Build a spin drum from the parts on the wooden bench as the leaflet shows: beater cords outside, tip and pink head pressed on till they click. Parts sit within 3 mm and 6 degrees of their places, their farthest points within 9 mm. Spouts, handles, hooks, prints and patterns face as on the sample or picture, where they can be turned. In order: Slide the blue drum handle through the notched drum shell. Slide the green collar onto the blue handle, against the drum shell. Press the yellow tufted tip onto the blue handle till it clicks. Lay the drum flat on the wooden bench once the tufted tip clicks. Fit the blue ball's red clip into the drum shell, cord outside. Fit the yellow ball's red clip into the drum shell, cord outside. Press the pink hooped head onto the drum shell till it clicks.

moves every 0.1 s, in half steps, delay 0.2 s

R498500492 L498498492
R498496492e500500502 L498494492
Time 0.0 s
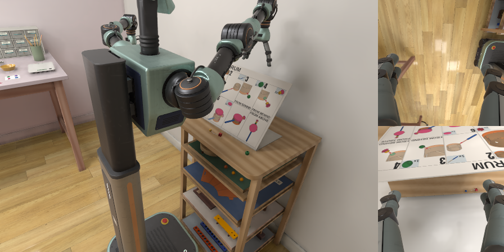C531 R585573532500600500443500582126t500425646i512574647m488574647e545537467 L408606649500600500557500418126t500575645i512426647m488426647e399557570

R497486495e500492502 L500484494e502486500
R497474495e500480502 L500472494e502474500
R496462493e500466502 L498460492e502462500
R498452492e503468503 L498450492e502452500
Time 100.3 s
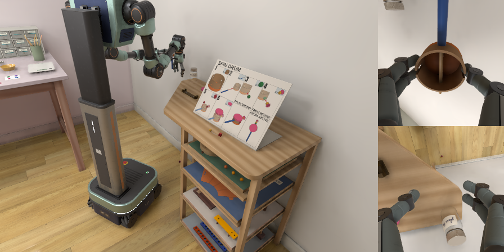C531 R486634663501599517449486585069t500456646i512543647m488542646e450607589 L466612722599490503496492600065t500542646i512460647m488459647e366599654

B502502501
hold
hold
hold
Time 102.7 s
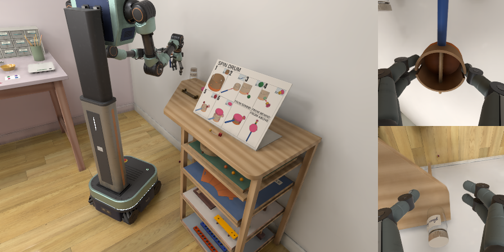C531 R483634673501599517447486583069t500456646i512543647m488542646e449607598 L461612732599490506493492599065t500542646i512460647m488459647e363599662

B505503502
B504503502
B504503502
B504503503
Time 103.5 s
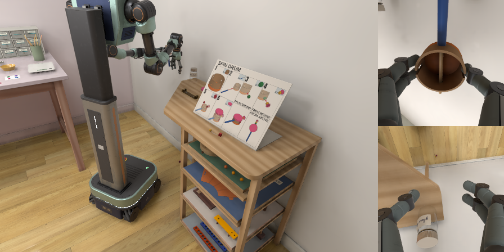C531 R481634679500599517445486583069t500456646i512543647m488542646e448607604 L458612737599490507492492599065t500542646i512460647m488459647e361599666

B504503503
B504503502
B504503502
B504503502
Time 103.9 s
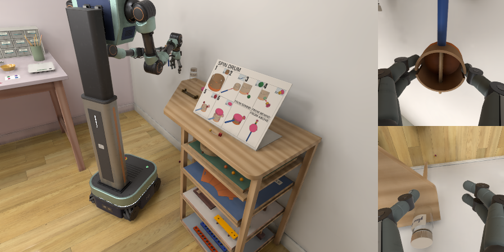C531 R480634682500599517445486582069t500456646i512543647m488542646e448607607 L457612740599490508491492599065t500542646i512460647m488459647e360599668

B503502502
B503502502
B503502502
B503502501
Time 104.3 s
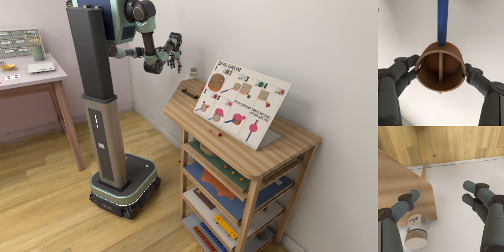C531 R479634685500599517444486582069t500456646i512543647m488542646e447607609 L456612742599490509491492599065t500542646i512460647m488459647e359599670

B502502501
B502502501
hold
B502501501
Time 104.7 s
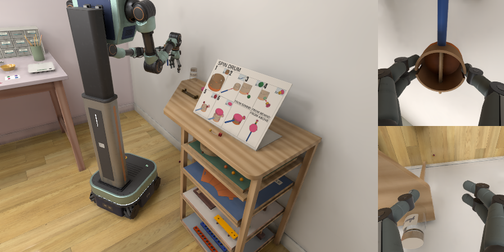C531 R478634687500599517444486582069t500456646i512543647m488542646e447607610 L455612744599490509490492599065t500542646i512460647m488459647e359599671

hold
hold
B501500501
hold
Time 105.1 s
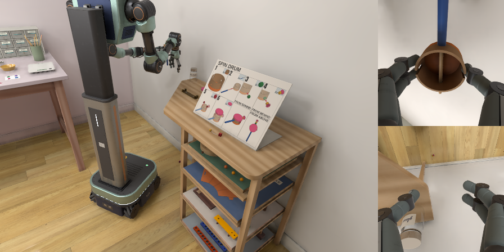C531 R478634688500599517444486582069t500456646i512543647m488542646e447607611 L454612745599490509490492599065t500542646i512460647m488459647e358599672

B502501501
B508507504
B521516512
B532524518
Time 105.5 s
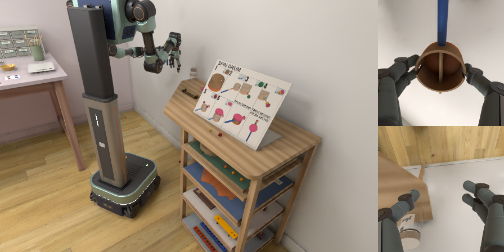C531 R478634689500599517443486581069t500456646i512543647m488542646e446607613 L454612746599490510490492599065t500542646i512460647m488459647e358599673

B538528521
B536526520
B528520516
B514510508
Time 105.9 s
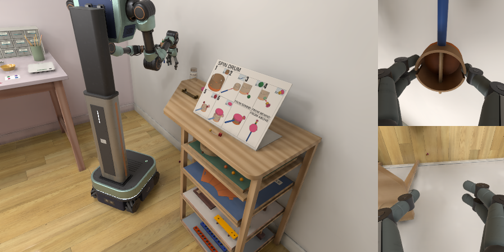C531 R469635711499599517439486578069t500456646i512543647m488542646e441607636 L442612767598490515484492598065t500542646i512460647m488459647e349599690

hold
hold
hold
hold
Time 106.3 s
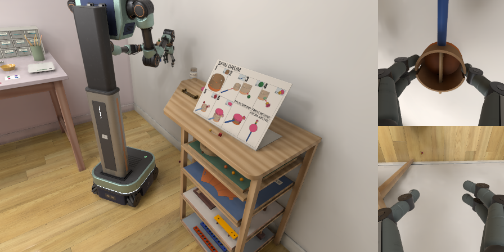C531 R465634719499599516437487577069t500456646i512543647m488542646e440607639 L437612775598490517482492598065t500542646i512460647m488459647e347600693

hold
hold
hold
hold
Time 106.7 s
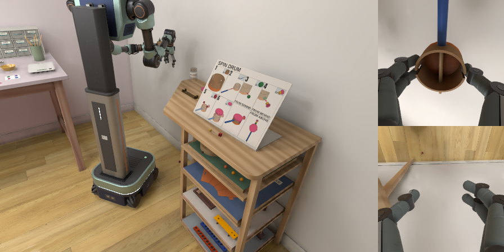C531 R466635719499599516437486577069t500456646i512543647m488542646e440607640 L437612775598490517482492598065t500542646i512460647m488459647e347599694

hold
hold
hold
hold
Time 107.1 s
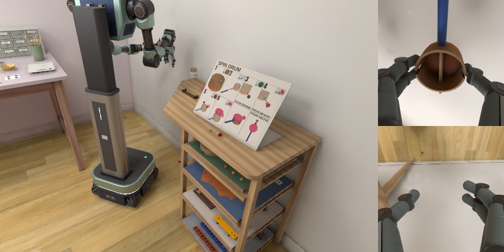C531 R466634718499599517437486577069t500456646i512543647m488542646e440607640 L437612774598490517482492598065t500542646i512460647m488459647e347599694

hold
hold
hold
R502514500498494499500
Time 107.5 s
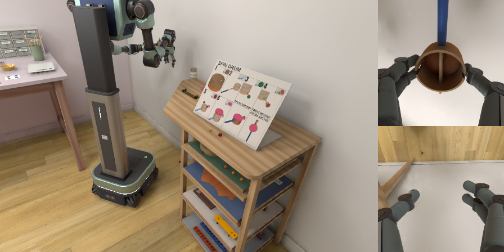C531 R466634719499599517437486577069t500456646i512543647m488542646e440607640 L437612775598490517482492598065t500542646i512460647m488459647e347599694

R505534505495488497500
R508558508493478498500
R512580507493470496500
R513602501490464494500
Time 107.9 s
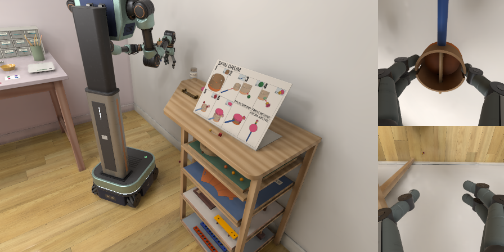C531 R466640720499599514432489573069t500456646i512543647m488542646e441607641 L437612774598490517482492598065t500542646i512460647m488459647e347599694

R513614493488460495500
R511610485487460497500
R508592482489466497500
R504568483493474498500
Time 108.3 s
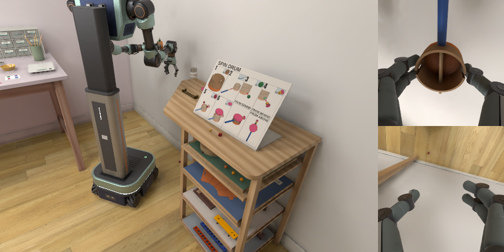C531 R469663720499600505415497552069t500456646i512543647m488542646e443606642 L437612774598490517482492598065t500542646i512460647m488459647e347599694

R501540487498484499500
R500518492498492500500
hold
hold
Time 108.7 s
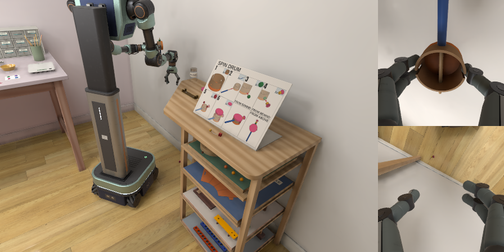C531 R470676717500600500407500537069t500456646i512543647m488542646e444606642 L437612774598490517482492598065t500542646i512460647m488459647e347599694

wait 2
R498498500
R497498505
hold
L498498499
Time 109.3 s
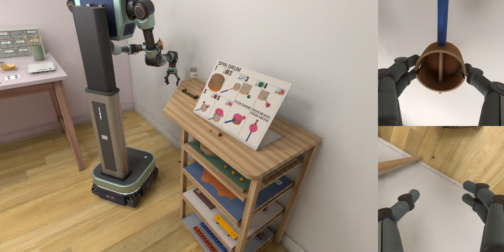C531 R470677717499600499407500536069t500456646i512543647m488542646e444606643 L437612774598490517482492598065t500542646i512460647m488459647e347599694

hold
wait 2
R500500498 L500500498
R500506498e500508502 L500506498e501506504
R500514498e500516502 L500512498e500516502
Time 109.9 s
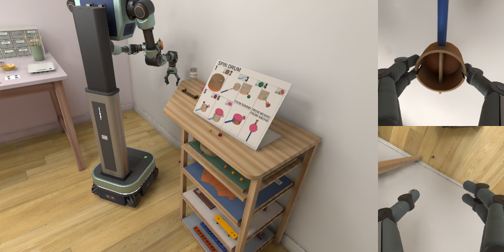C531 R470676717499600499407500536069t500456646i512543647m488542646e444606643 L437612774598490517482492598065t500542646i512460647m488459647e347599694

R500520498e500524502 L497520497e500522502
R500524498e499528502 L498524499e500526502
R500532498e499534502 L498532499e501534504
R498538499e499540502 L500536498e501538504
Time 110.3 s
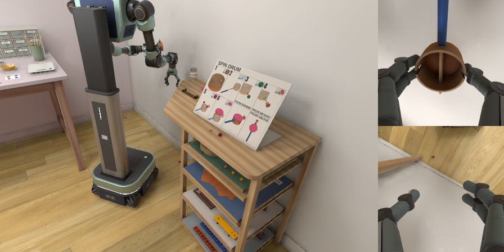C531 R470681717500600499407500536069t500456646i512543647m488542646e444611643 L437616774598490517482492598065t500542646i512460647m488459647e347604694

R498544500e499542504 L500542498e501540504
R500546500e501540504 L500546498e501538506
R500548498e501540504 L500550498e501538506
R500542498e500540502 L498544499e501538504
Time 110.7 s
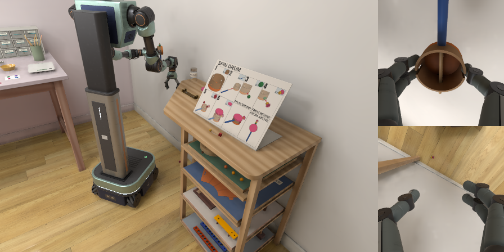C531 R470690717500600499407500536069t500456646i512543647m488542646e444620644 L437625774598490517482492598065t500542646i512460647m488459647e347613694

R498544499e499542502 L497542497e501540504
R500540498e500542502 L497540497e500540502
R500538498e500542502 L500538498e501540504
R500538498e500540502 L500538498e501540504
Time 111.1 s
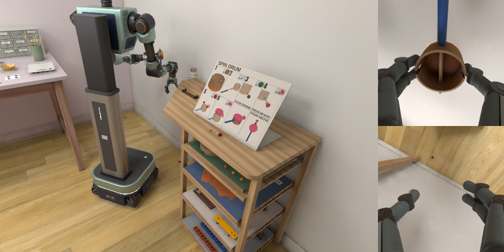C531 R470700717500600499407500536069t500456646i512543647m488542646e444629644 L437636774598490517482492598065t500542646i512460647m488459647e347622694

R498538499e499540502 L500536498e500540502
R498540499e499542502 L499538496e500540502
R500540498e500540502 L500540498e501538504
R500538498e500540502 L498538499e501538504
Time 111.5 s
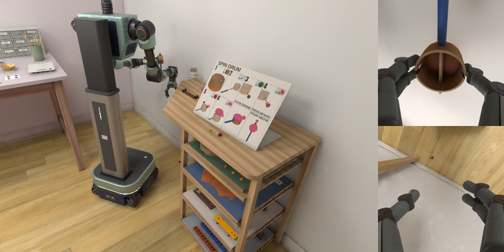C531 R470709717499600499407500536069t500456646i512543647m488542646e444638644 L437645774598490517482492598065t500542646i512460647m488459647e347631694

R500536498e500540502 L498536499e500540502
R500540500e500540502 L500540498e501538504
R500540500e500540502 L500540498e501538504
R500538498e500540502 L500536498e500540502
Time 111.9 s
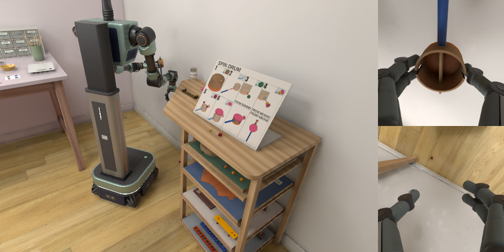C531 R470718717500600499407500536069t500456646i512543647m488542646e444647644 L437654774598490517482492598065t500542646i512460647m488459647e347640695

R500538498e499540502 L500538498e500538502
R500540498e499540502 L497540497e500538502
R500538498e499540502 L498538499e500540502
R500538498e498542500 L498536499e500540502
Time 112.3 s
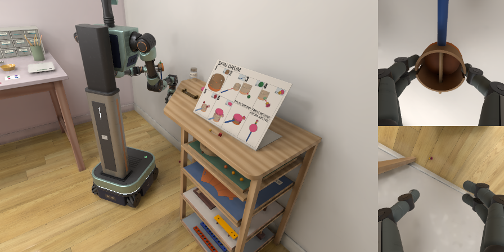C531 R470728717500600499407500536069t500456646i512543647m488542646e444656644 L437663774598490517482492598065t500542646i512460647m488459647e347649694

R500538500e499540502 L500538498e501538504
R498538500e499540502 L500540498e501538504
R498538499e499542502 L500538498e500540502
R500540498e498542500 L500536498e500540502
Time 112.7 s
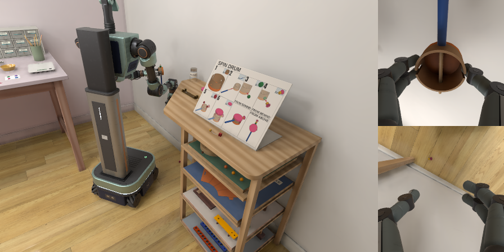C531 R470737717500600499407500536069t500456646i512543647m488542646e444665644 L437672774598490517482492598065t500542646i512460647m488459647e347658695

R500542498e500540502 L500540498e500540502
R500538500e500540502 L500538498e500540502
R500540500e500540502 L498540499e501540504
R500536498e498540500 L498538499e500540502
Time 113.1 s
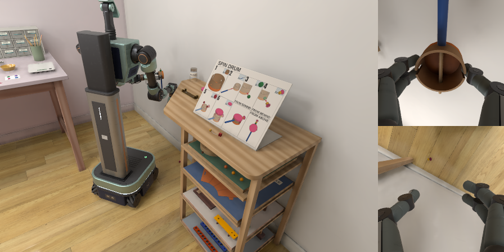C531 R470746717500600499407500536069t500456646i512543647m488542646e444675644 L437681774598490517482492598065t500542646i512460647m488459647e347667694

R500540498e498542500 L498540499e501540504
R500540498e499542502 L500538498e500540502
R500540500e499542502 L500540498e500540502
R500538500e499540502 L500538498e500540502
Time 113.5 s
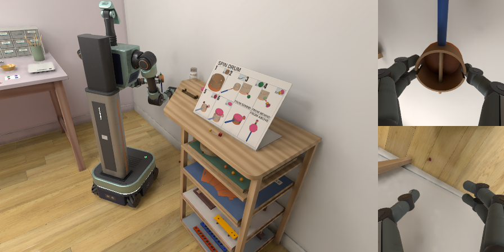C531 R470755717500600499407500536069t500456646i512543647m488542646e444684644 L437690774598490517482492598065t500542646i512460647m488459647e347677695

R498540499e499542502 L500540498e500540502
R498540499e498542500 L500538498e500540502
R500540498e500542500 L500538498e500540502
R500538500e500540502 L498538499e500540502
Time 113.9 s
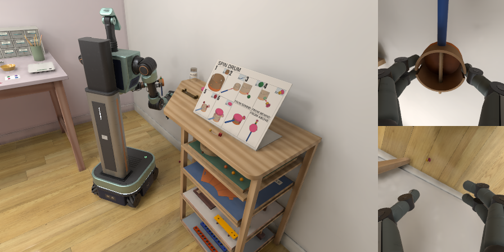C531 R470764717500600499407500536069t500456646i512543647m488542646e444693644 L437700774598490517482492598065t500542646i512460647m488459647e347686694

R500536500e500540500 L498536499e500540502
R500532500e498542500 L498532499e500542500
R500524498e498536499 L500524498e500536500
R500518498e498526500 L500518498e500526500
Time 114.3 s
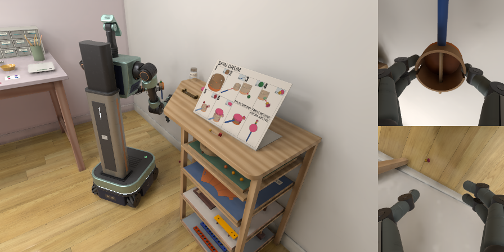C531 R470773717500600499407500536069t500456646i512543647m488542646e444702644 L437708774598490517482492598065t500542646i512460647m488459647e347695694

R500510500e500514502 L500510498e500512502
hold
hold
R500500498
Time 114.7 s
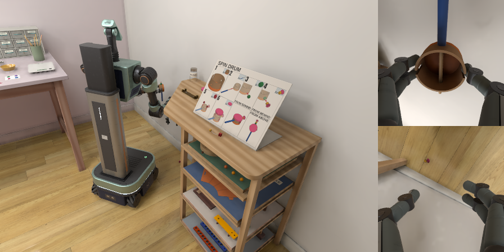C531 R470776717500600499407500536069t500456646i512543647m488542646e444706643 L437712774598490517482492598065t500542646i512460647m488459647e347699694

R500504498 L500502498
R500508498e498510500 L500508500e501508504
R500516500e498520500 L498514500e500518502
R500524500e498526500 L498522499e500526502
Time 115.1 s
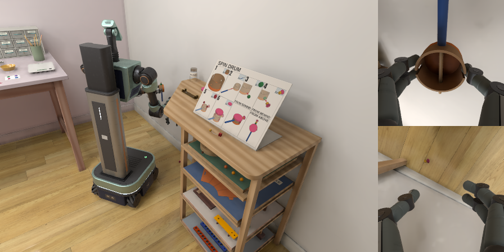C531 R470777717500600499407500536069t500456646i512543647m488542646e444707643 L437713774598490517482492598065t500542646i512460647m488459647e347700694

R498530500e499532502 L500530498e500532502
R498538500e498540500 L500538498e500538502
R500544498e500542500 L500544498e501540504
R500550498e500540502 L500552498e500538506
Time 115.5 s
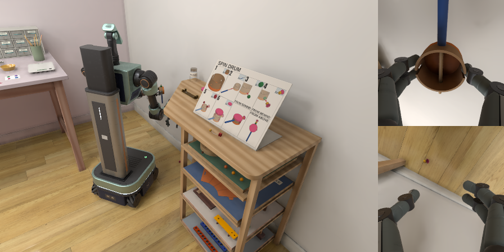C531 R470784717500600499407500536069t500456646i512543647m488542646e444714644 L437720774598490517482492598065t500542646i512460647m488459647e347707694

R500548500e500540502 L500548498e501536506
R500542500e500542502 L498542499e501540504
R500536500e500542500 L498536500e500540502
R500542498e500542500 L500542498e500540502
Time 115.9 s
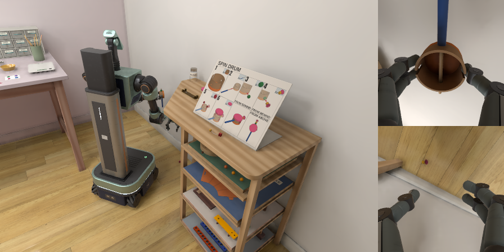C531 R470795717500600499407500536069t500456646i512543647m488542646e444723644 L437731774598490517482492598065t500542646i512460647m488459647e347716695

R500540498e498542500 L500538498e500540502
R500540498e498540500 L500538498e500540502
R500538500e498542500 L500538498e500540502
R500540500e498542500 L500540500e500540502
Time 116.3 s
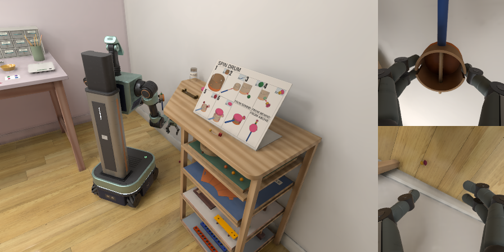C531 R470804717500600499407500536069t500456646i512543647m488542646e444732644 L437740774598490517482492598065t500542646i512460647m488459647e347725695

R500542500e498542500 L500542500e500540502
R500540498e498542500 L500538498e500540502
R500536500e498540500 L498534499e500540500
R500540498e498542500 L500540498e500540502
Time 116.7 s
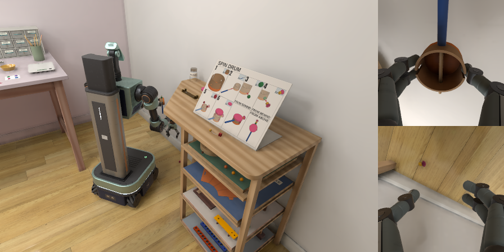C531 R470813717500600499407500536069t500456646i512543647m488542646e444741644 L437749774598490517482492598065t500542646i512460647m488459647e347734695

R500538500e498540500 L500540500e500540502
R500540500e498540500 L500540498e500540502
R500538500e498542500 L498538499e500540502
R500538500e498540500 L500538498e500540502
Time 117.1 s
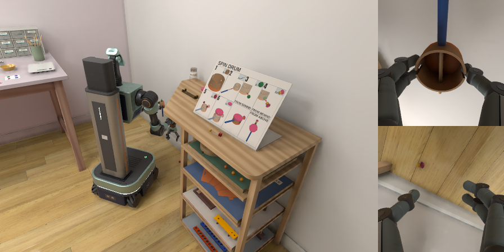C531 R470823717500600499407500536069t500456646i512543647m488542646e444750644 L437758774598490517482492598065t500542646i512460647m488459647e347743695

R500540498e498540500 L500540500e500540502
R500542500e498542500 L500540500e500540502
R500540500e498542500 L498538499e500542502
R500538500e498542500 L500538498e500542500
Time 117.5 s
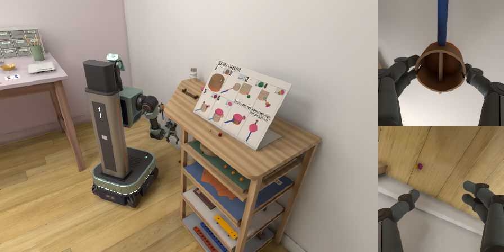C531 R470832717500600499407500536069t500456646i512543647m488542646e444759644 L437767774598490517482492598065t500542646i512460647m488459647e347752695

R500540498e498542500 L500540498e500542502
R500540498e498542500 L500538500e500540502
R500540500e498542500 L500540500e500542502
R500540500e498542500 L500540498e500542502
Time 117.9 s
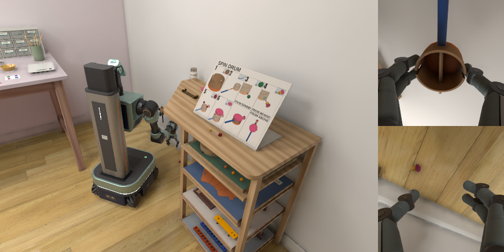C531 R470841717500600499407500536069t500456646i512543647m488542646e444769644 L437776774598490517482492598065t500542646i512460647m488459647e347761695

R500542500e498542500 L500540498e500542500
R500538500e498542500 L500536498e500542500
R500528500e498540499 L500528500e500540500
R500520500e498534499 L498522500e500534498
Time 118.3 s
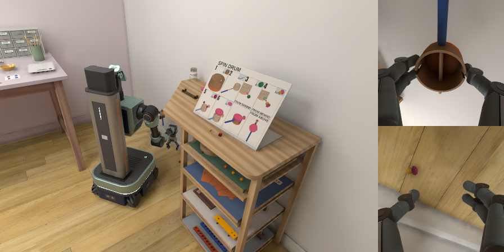C531 R470850717500600499407500536069t500456646i512543647m488542646e444778644 L437785774598490517482492598065t500542646i512460647m488459647e347771694

R500514500e498522500 L498514499e500520500
L500506498
hold
R500500500
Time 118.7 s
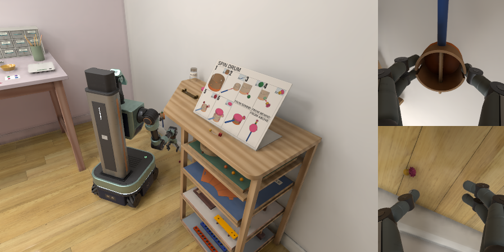C531 R470853717500600499407500536069t500456646i512543647m488542646e444783644 L437789774598490517482492598065t500542646i512460647m488459647e347776694

hold
hold
R505510497501498498500
R514524490501496498500
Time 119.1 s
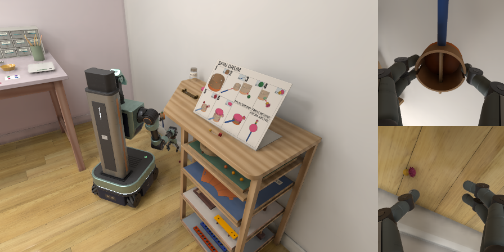C531 R470854717499600499407500536069t500456646i512543647m488542646e444783644 L437789774598490517482492598065t500542646i512460647m488459647e347776694

R525540484500496500500
R534552479500496500500
R542556471502496500500
R542556469502496500500
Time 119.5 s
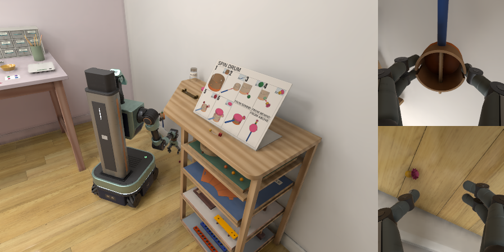C531 R475862714500600499406501534069t500456646i512543647m488542646e448783643 L437789774598490517482492598065t500542646i512460647m488459647e347776694

R533550473
R519540485502498500500
R508532492
R503526497
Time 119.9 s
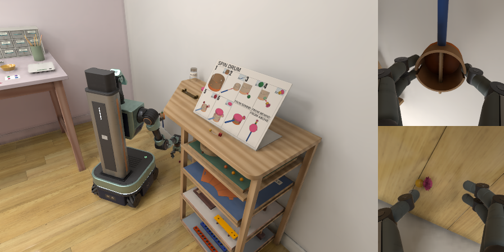C531 R482873709500600500405500532069t500456646i512543647m488542646e453782642 L437789774598490517482492598065t500542646i512460647m488459647e347776694

R500514500500500498500
hold
hold
hold
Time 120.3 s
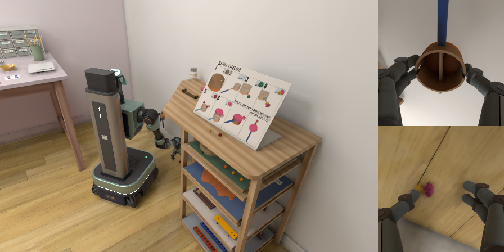C531 R483877708501600500405501531069t500456646i512543647m488542646e453781644 L437789774598490517482492598065t500542646i512460647m488459647e347776694

R498502500
R498508500499500502500
R500508502
R502504500
R501502498
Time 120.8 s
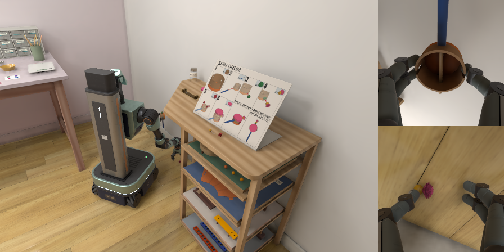C531 R483878709500600500405500531069t500456646i512543647m488542646e454780646 L437789774598490517482492598065t500542646i512460647m488459647e347776694

R503504497
R505502497
R505502497
R505502497
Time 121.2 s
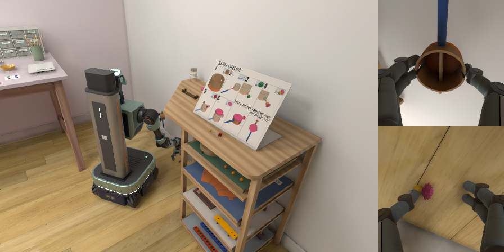C531 R483879709500600500405500531069t500456646i512543647m488542646e454780647 L437789774598490517482492598065t500542646i512460647m488459647e347776694

R505502497
R505504497
R505504497
R503502497
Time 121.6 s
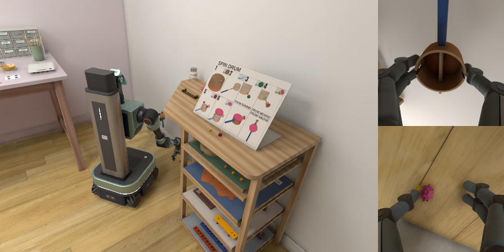C531 R485879708500600499405501532070t500456646i512543647m488542646e455780647 L437789774598490517482492598065t500542646i512460647m488459647e347776694

R503504495t500501500
R503504495
R503504497
R503504497
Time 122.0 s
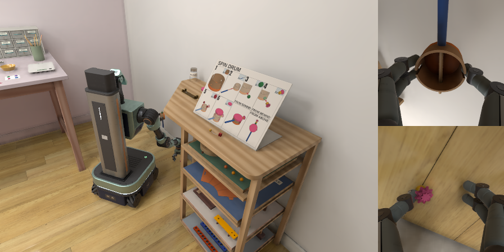C531 R486879708500600500405501532070t500455646i512543647m488542646e456779647 L437789774598490517482492598065t500542646i512460647m488459647e347776694

R501504498t500501500
R503504497
R505502497
R507502496
